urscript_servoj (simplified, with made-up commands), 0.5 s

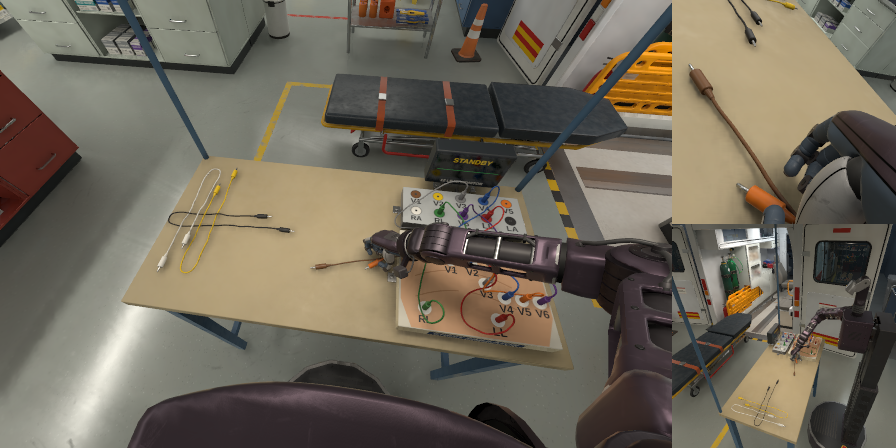R joints 63 43 -106 102 47 -25 41, 423 -47 873, -15 15 -98, 72 69 0, 15, tips 14 20 91, 14 58 91, 5 36 63, -8 34 56, -18 33 50. Torso joints 783. Base. Head 8 57. Camera 120 7 1490, 54 8 -84, 14 -99 0
servoj([1.1071, 0.7446, -1.8512, 1.7828, 0.8142, -0.4425, 0.7095])
rq_move(208)
set_thumb([0.014, 0.020, 0.091])
set_index([0.014, 0.058, 0.091])
set_middle([0.005, 0.036, 0.063])
set_ring([-0.008, 0.034, 0.056])
set_little([-0.018, 0.033, 0.050])
set_torso([0.783])
set_base([0.000, 0.000, 0.0000])
set_head([0.1390, 0.9962])

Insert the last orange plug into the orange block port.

servoj([1.0739, 0.7219, -1.8596, 1.7171, 0.8115, -0.3965, 0.6884])
rq_move(237)
set_thumb([0.015, 0.025, 0.091])
set_index([0.016, 0.049, 0.091])
set_middle([0.005, 0.037, 0.063])
set_ring([-0.008, 0.033, 0.056])
set_little([-0.017, 0.033, 0.049])
set_head([0.1376, 0.9962])
